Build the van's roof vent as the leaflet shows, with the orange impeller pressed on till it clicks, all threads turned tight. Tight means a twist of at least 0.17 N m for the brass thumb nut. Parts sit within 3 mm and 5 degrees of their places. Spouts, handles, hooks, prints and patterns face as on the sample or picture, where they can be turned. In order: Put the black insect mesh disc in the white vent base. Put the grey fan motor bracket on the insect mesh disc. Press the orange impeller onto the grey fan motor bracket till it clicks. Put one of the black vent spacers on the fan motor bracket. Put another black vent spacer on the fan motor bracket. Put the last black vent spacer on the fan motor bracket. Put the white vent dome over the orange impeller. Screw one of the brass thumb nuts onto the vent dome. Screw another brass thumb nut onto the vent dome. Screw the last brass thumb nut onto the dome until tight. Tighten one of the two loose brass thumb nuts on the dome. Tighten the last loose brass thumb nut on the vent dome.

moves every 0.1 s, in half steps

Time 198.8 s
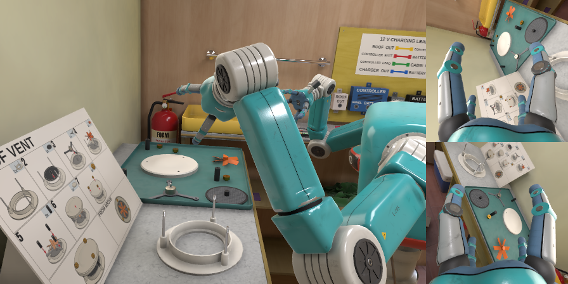C517 R564550521426540445442504581126t500427623i572500623m500572623r428500623e622593578 L504529412482543588590543498126t500573623i573500623m500427623r427500623e548567344

R501498499 L501498499
R501492499e509486513 L503492500
R503478497e526458534 L504478499e500482500
R504460499501500501500e535430544 L504460499e503466500
R504448499e534418540 L504448499e503452500
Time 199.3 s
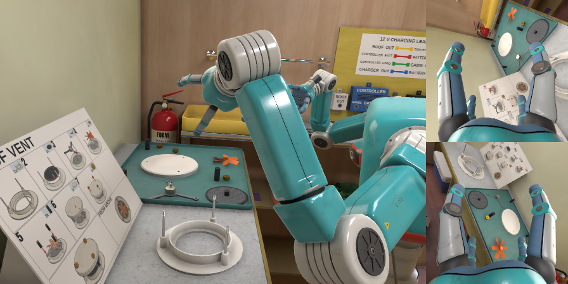C517 R565544520426540446442503581126t500427623i572500623m500572623r428500623e626584584 L504523412482543588590543498126t500573623i573500623m500427623r427500623e548563344

R501442499e528414534 L501442499e500446500
R500448500e523424525 L500446500e500450500
R501456499e522438518 L500456500e503458500
R501456499e522438515 L500458500e504460499
R500460500e525438515 L500460500e504460499
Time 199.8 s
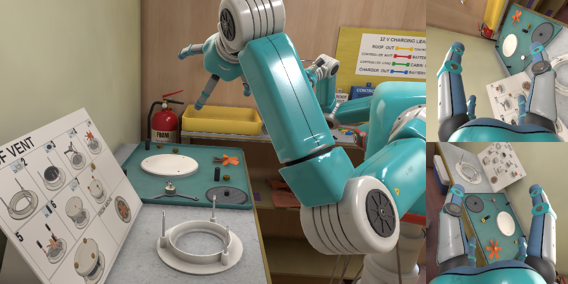C517 R564531520426540446442503581126t500427623i572500623m500572623r428500623e632564590 L504510412482543588590543498126t500573623i573500623m500427623r427500623e549549344

R500470500e528446512 L500470500e507468499
Re524464511 L500486500e506484497
hold
hold
R500494500
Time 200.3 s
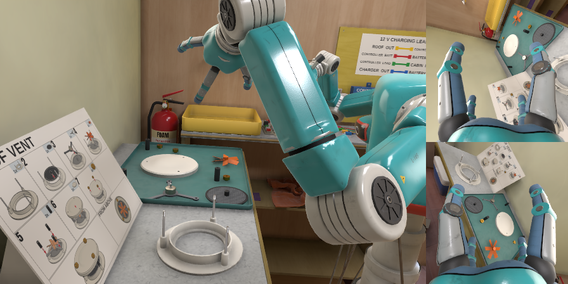C517 R564530520426540446442503581126t500427623i572500623m500572623r428500623e637556593 L504508412482543588590543498126t500573623i573500623m500427623r427500623e550545344

hold
hold
B501500505
B503500514
B505500528
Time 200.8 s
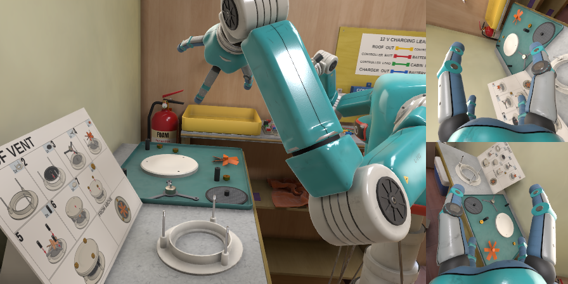C517 R562529519427540444440503580126t500427623i572500623m500572623r428500623e634556593 L504508409480543588590543500126t500573623i573500623m500427623r427500623e551545343

R503496497500498500500 L504496496 B507501540
B509502548
L499500499 B512504556
R499498499 B513505563
B514507565
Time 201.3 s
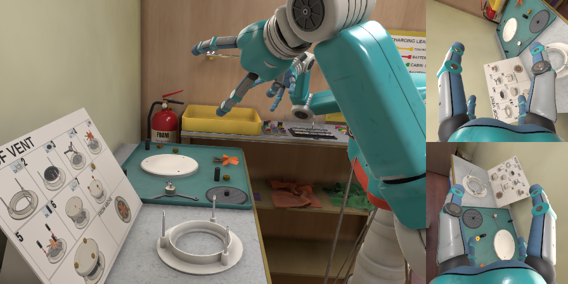C517 R548529506440540431425503567126t500427623i572500623m500572623r428500623e603556592 L512508386463543582589543517126t500573623i573500623m500427623r427500623e571545330

B515509564
L499498499 B516511563
B516513561
B515515559
B514517555
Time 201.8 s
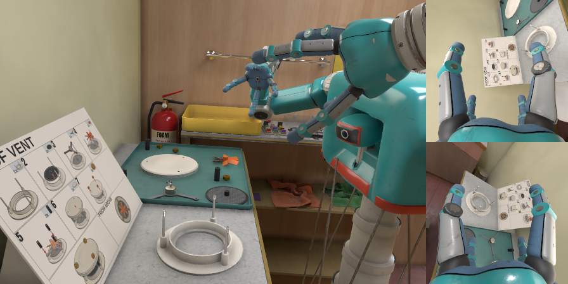C517 R528529477466540415408503539126t500427623i572500623m500572623r428500623e556556578 L533508353439543566578543545126t500573623i573500623m500427623r427500623e604545319

B513520550
B512522545
B511524537
B510526528
L499498501 B509527518
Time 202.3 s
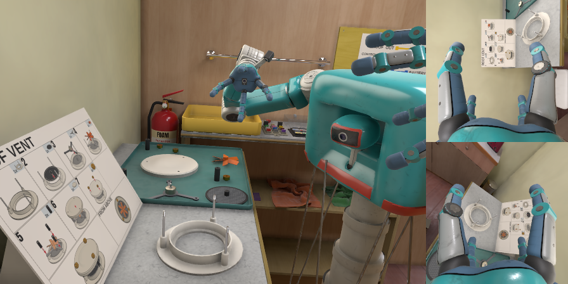C517 R520529458483540410402503520126t500427623i572500623m500572623r428500623e526556561 L550508337427543553568543560126t500573623i573500623m500427623r427500623e629545318

B508528513
B507529508
hold
L501496501
hold
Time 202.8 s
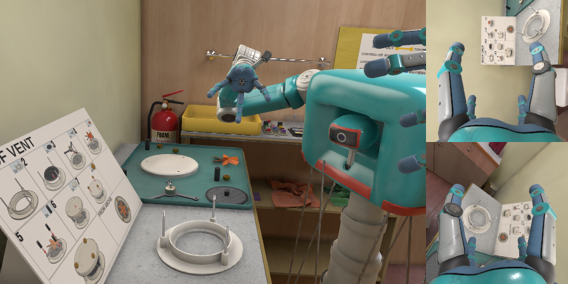C517 R519529456485540410402503518126t500427623i572500623m500572623r428500623e521556558 L551508335426543551567543561126t500573623i573500623m500427623r427500623e631545319

hold
hold
hold
R501498501500502497500t500506500i494500500m500494500r506500500 L500498503505496493500t500494500i494500500m500506500r506500500 B500500500
R503500506503502494500t500512500i488500500m500488500r512500500 L500500508510492488500t500488500i488500500m500512500r512500500
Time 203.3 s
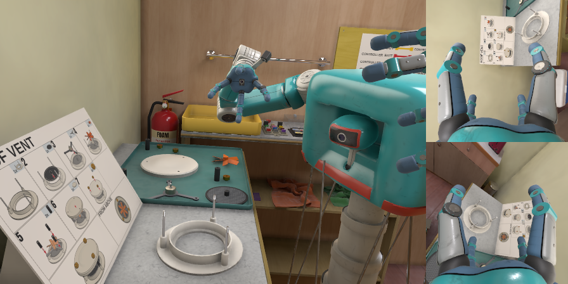C517 R520529455485541410402505518124t500431624i569500624m500569624r431500624e522556558 L552508336426545550567539564125t500569623i569500624m500431624r431500624e632544319

R508500509506504489500t500511500i489500500m500489500r511500500 L502500514518484478500t500489500i488500500m500512500r512500500
R500504511508506485500t500509499i490500499m500490499r510500499 L492508518527476470500t500491500i489500500m500511500r511500500
R497510514511510479500t500506500i490500500m500490500r510500500 L485512519530472464500t500494500i490500500m500510500r510500500
R504512519514512474500t500505500i489500500m500489500r511500500 L493512522530470464500t500495500i496500500m500504500r504500500
R508514520515514469500t500505500i488500500m500488500r512500500 L501512521530466464500t500495500i496500500m500504500r504500500
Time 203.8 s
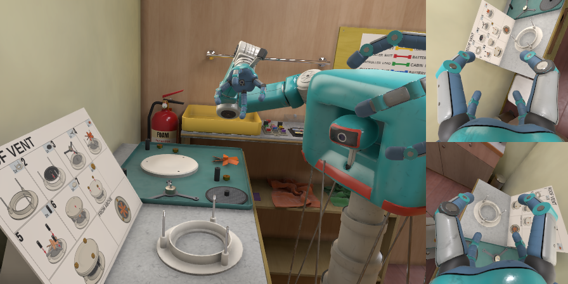C517 R520532460486552415406521528094t500444623i552500623m500552623r448500623e521553559 L549511341429554545555503583097t500556624i555500623m500445623r445500623e635538318

R504520519517518468500t500506500i489500500m500489500r511500500 L498518518531464466500t500500501i495500500m500505500r505500500
R501524518518520470500t500508500i489500500m500489500r511500500 L494522520531462466500t500489501i476500498m500524498r524500498
R504526519518520470500t500508500i488500500m500488500r512500500 L494522520530462467500t500498500i499500500m500501500r501500500
R505528520518520470500t500509500i488500500m500488500r512500500 L496520520529462470500t500496499i496500500m500504500r504500500
R502530520520522471500t500508500i488500500m500488500r512500500 L494522520528460471500t500503499i510500500m500490500r490500500
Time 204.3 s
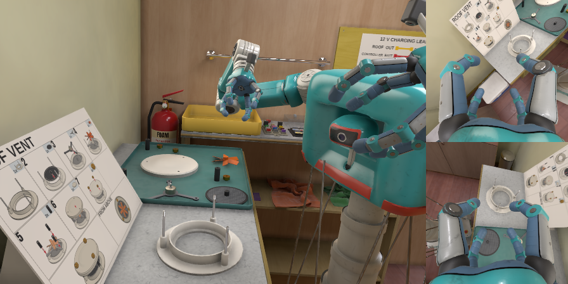C517 R520540465489568428422539549065t500456623i535500624m500535624r465500624e520548561 L547518345433564537518466592082t500550624i545500624m500455624r455500624e639530317

R501532518520524471500t500511500i487500500m500487500r513500500 L494524520528460471500
R504534519521526473500t500512500i494500500m500494500r506500500 L495526518529458473500
R504536519521526475500t500512500i494500500m500494500r506500500 L495526518528458474500
R502536517519526477500t500513500i496500500m500496500r504500500 L495528518526458476500
R502538517519528477500t500504498i491500497m500491497r509500497 L494528520526456478500
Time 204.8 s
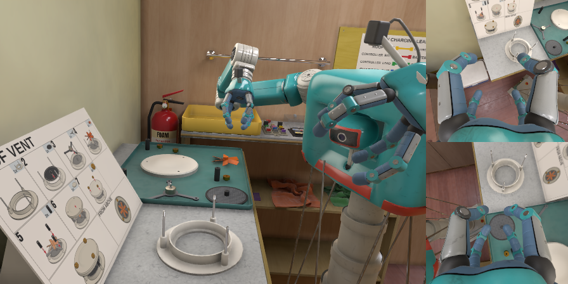C517 R521551470492582444448544573037t500474623i524500624m500524624r476500624e519546561 L545526350437572528473445579090t500552624i551500623m500449623r449500623e641521318

R502538517521530478500t500514494i476500489m500476489r524500489 L495530518528454480500
R504540516521530481500t500504499i495500498m500495498r505500498 L497530517528454480500
R502542514522530482500t500513496i487500494m500487494r513500494 L495530518526454481500
R502544514520530484500t500496503i512500505m500512505r488500505 L495532518525454483500
R502544514520532484500 L495532515526454484500
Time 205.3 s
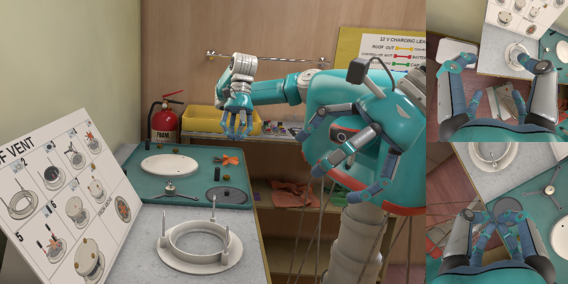C517 R521563475494593463478535591018t500482621i514500620m500514620r486500620e519546559 L543536354439577519435438545090t500552624i551500623m500449623r449500623e640517318

R504546513522532485500t500493503 L495532515527454486500
R504546510522532488500e493490490 L495534515527452486500
R501548510522530491500e493488490 L495536515526452487500
R502548511520528492500 L497536514526452487500
R504552510519524494500e496506487 L498538515526452487500
